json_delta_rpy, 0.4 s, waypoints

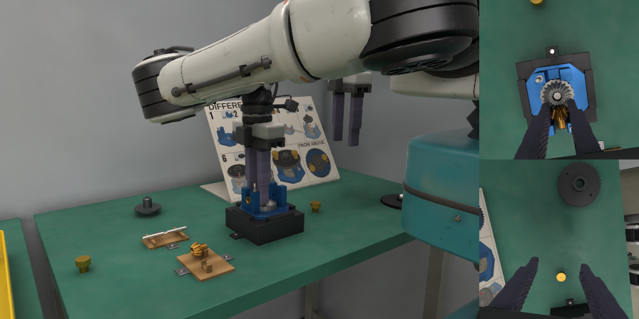R 510 -200 182, 0 0 -100, -96 29 0, 66. L 501 75 83, 0 -1 -100, -100 -2 0, 28. Base. Camera -154 526 351, 83 -51 -23, -53 -85 -1

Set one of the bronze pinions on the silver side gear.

{"right": {"position": {"x": -0.1, "y": 0.2, "z": 0.1}}, "left": {"position": {"x": 0.7, "y": 0.8, "z": 0.1}, "rotation": {"roll": -0.1, "pitch": 0.2, "yaw": 0.0}, "grip": 0.29}}
